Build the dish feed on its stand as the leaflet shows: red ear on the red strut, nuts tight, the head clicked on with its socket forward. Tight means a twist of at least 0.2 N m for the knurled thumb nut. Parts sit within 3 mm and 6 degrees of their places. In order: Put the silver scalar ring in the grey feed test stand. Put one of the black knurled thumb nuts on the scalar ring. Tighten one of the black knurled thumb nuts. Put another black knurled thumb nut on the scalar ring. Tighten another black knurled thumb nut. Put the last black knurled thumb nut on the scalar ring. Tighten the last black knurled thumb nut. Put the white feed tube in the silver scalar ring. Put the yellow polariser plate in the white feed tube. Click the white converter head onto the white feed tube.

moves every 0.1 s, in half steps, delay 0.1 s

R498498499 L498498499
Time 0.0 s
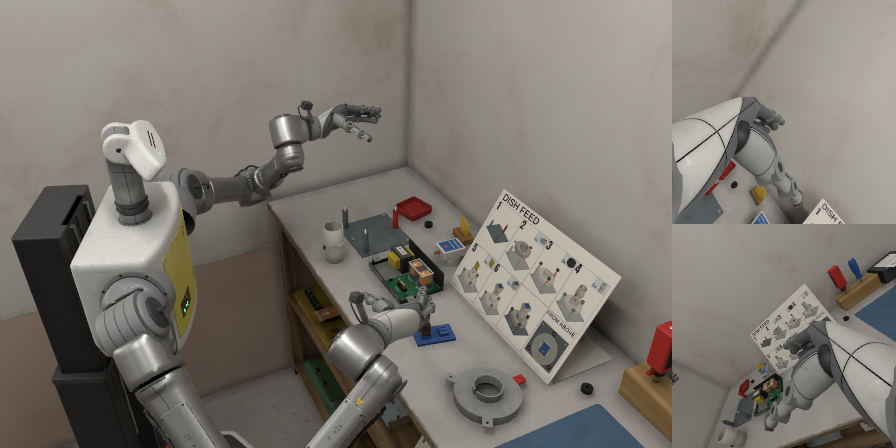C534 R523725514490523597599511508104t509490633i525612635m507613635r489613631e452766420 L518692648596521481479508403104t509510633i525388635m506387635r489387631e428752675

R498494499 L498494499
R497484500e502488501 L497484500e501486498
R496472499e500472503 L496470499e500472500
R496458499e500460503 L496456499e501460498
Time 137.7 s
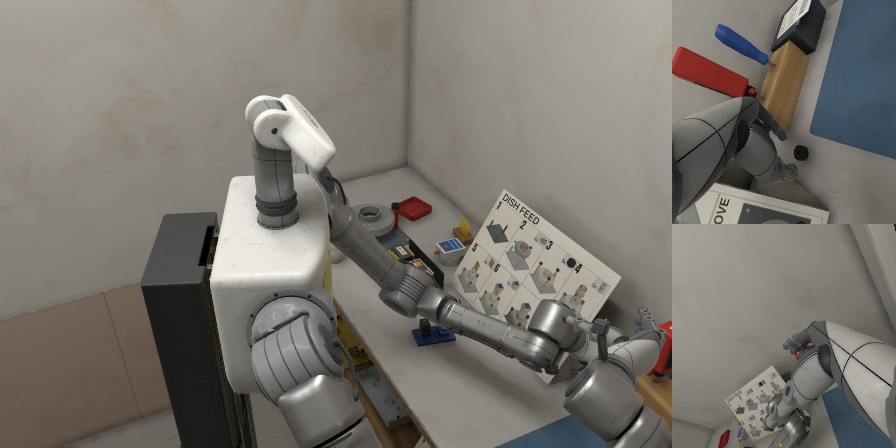C534 R604689453490523597599512507104t509490633i525612635m507613635r489613631e533730359 L632785510508594534402500522026t514479634i517420635m507453580r489457571e532750548

hold
L499510502
L497522503
L497532503
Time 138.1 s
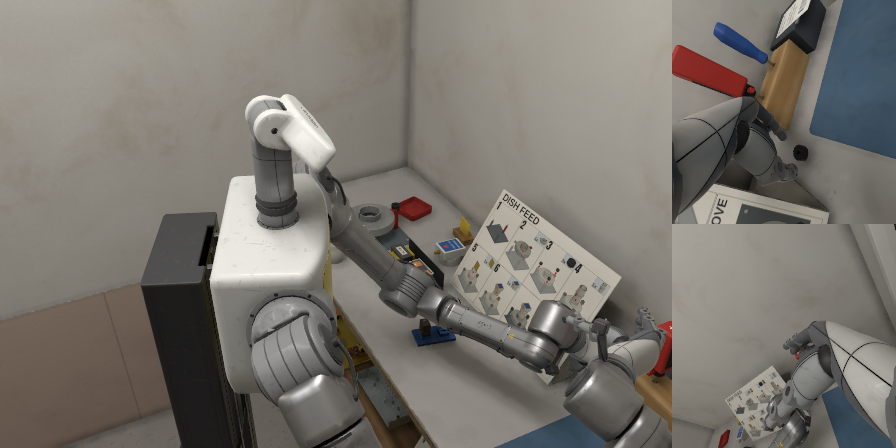C534 R604689453490523597599512507104t509490633i525612635m507613635r489613631e533730359 L632786510508594534402500522026t514479634i517420635m507453580r489457571e532750548

L499532502t501498500i500501500
L499526502t500497500i500502500
L496518502t501491499i501508499m500500498r500500499
L496510502t500499500i499500500m500500501r500500501
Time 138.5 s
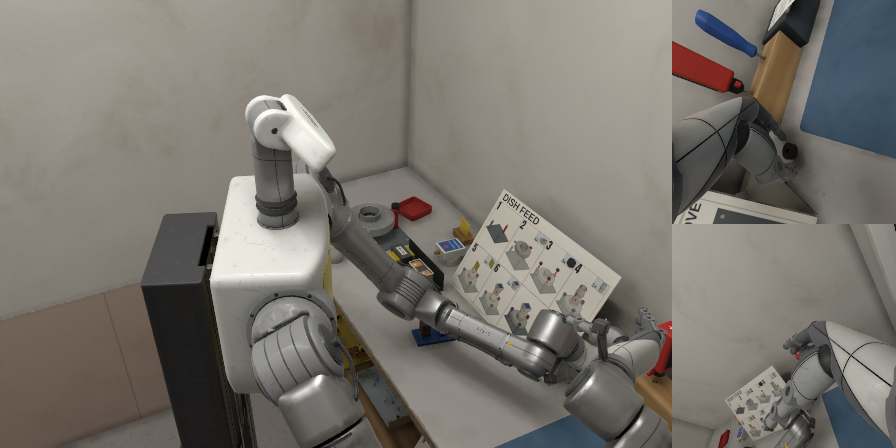C534 R604689453490523597599512507104t509490633i525612635m507613635r489613631e533730359 L632793510508594534402500522023t514477634i517421635m507453580r489457571e531751547

Li499500500m500500501
Lr500500501
Lt500499500i500501500
Lt501496500i500505500
Lt501495500
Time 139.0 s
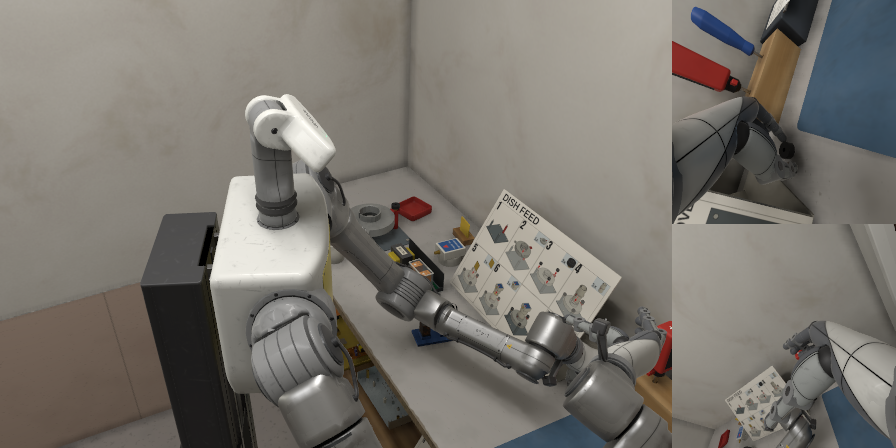C534 R604689453490523597599512507104t509490633i525612635m507613635r489613631e533730359 L632794510508594534402500522021t514476634i516423635m507453580r489457572e530752547

Lt501496500i500505500
Lt501496500i500505500
Li500505500
Lt500497500i500505500
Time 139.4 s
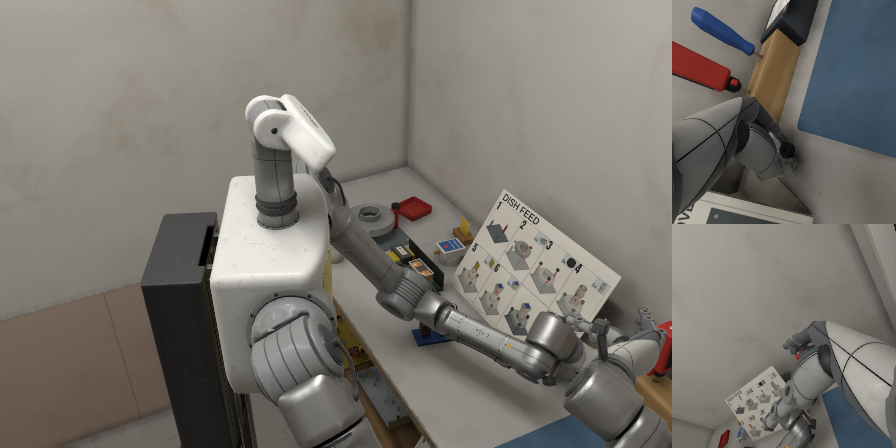C534 R604689453490523597599512507104t509490633i525612635m507613635r489613631e533730359 L632794510508594534402500522013t515470634i516429636m507453580r489457572e530752547

Li500503499
Lt500492498i501509497m500500498r500500497
Lt501485495i502514495m500500496
L499498502t501483495i502515495r500500497
Lt501483495i502515496m500500496r500500497
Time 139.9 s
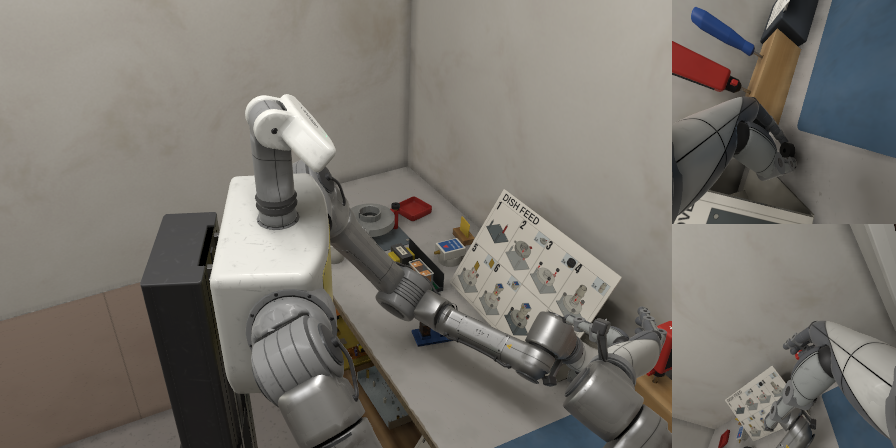C534 R604689453490523597599512507104t509490633i525612635m507613635r489613631e533730359 L632794510508594534402500522010t515469634i516431635m507453579r489456570e530752547

Lt501483495m500500497r500500497
Lt501484495m500500497r500500497
Lt501484495i503516495m500500497r500499497
L499494502t501484496m500500497r500499497
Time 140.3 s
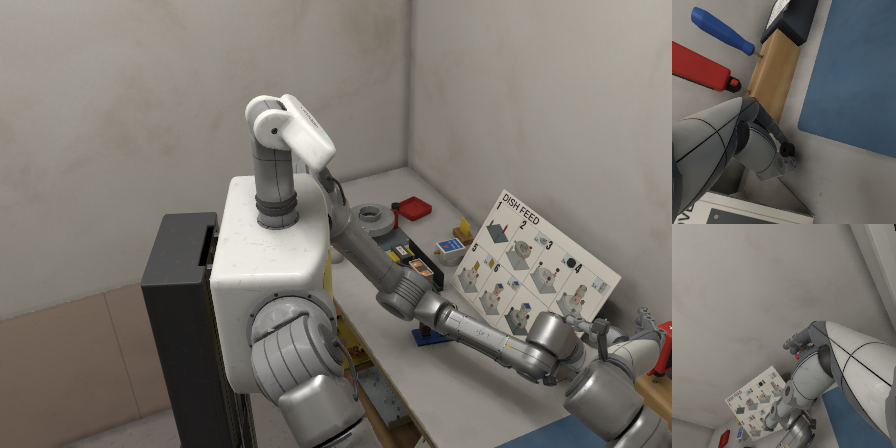C534 R604689453490523597599512507104t509490633i525612635m507613635r489613631e533730359 L632794510508594534402500522010t516468634i516431635m507453574r489456566e530752547

L499478502t501484496m500500497r500499497
L497454503t501484496m500500497r500499497
L497428503t501484495m500500497
L499408502t501484495m500499498r500499498
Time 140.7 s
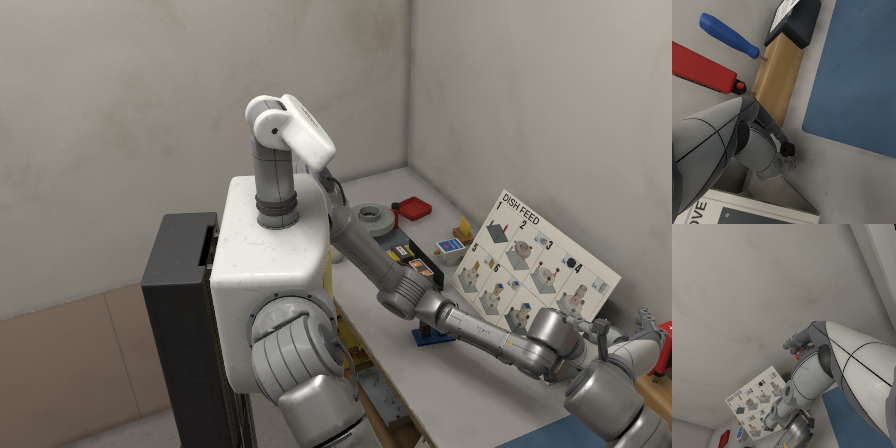C534 R604689453490523597599512507104t509490633i525612635m507613635r489613631e533730359 L632791510508594534402500522010t516468634i517431635m507453571r489455563e531751548

L497388500t501484495m500499498r500499499e537474505
L499372502t501484495m500499499r500499499e543466504
L492366509499496502500t501484495e544464503
L482374522497490500500t501484496
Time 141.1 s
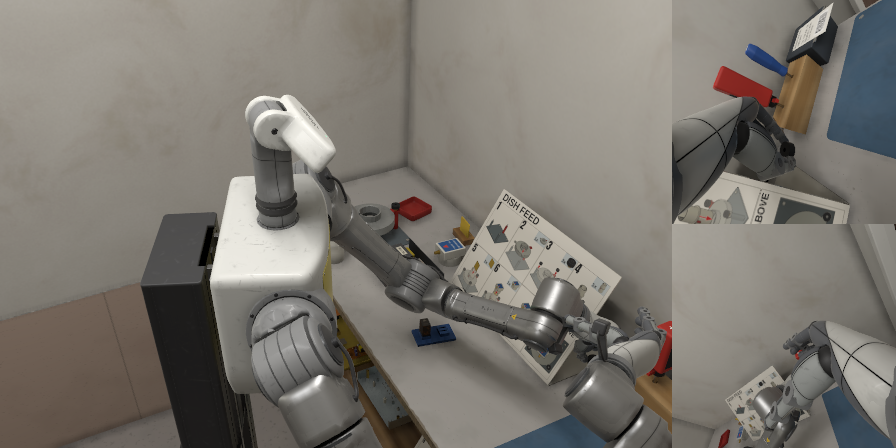C534 R604689453490523597599512507104t509490633i525612635m507613635r489613631e533730359 L632768511508594533402501522010t516468634i517431635m507452568r489454560e536747549

L456414554496478499500t501484496
L430458585491466498500t501484495
L414488605490458497500t501484495
L410496610490456497500t502484495
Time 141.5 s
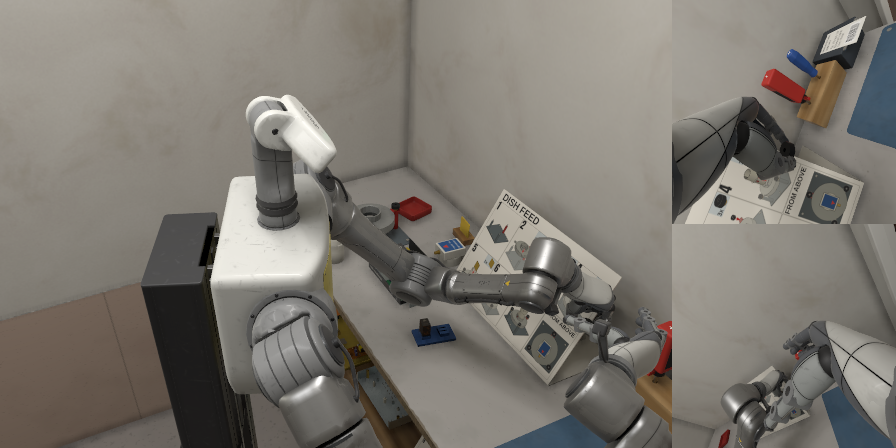C534 R604689453490523597599512507104t509490633i525612635m507613635r489613631e533730359 L624750520506595530400503508010t516468634i517431635m507452568r489454560e536746553

L411500608491454498500t502484495
L412500607492454501500t502484495
L412502607493454502500t502484495e442522533
L411500608493454502500t502484495
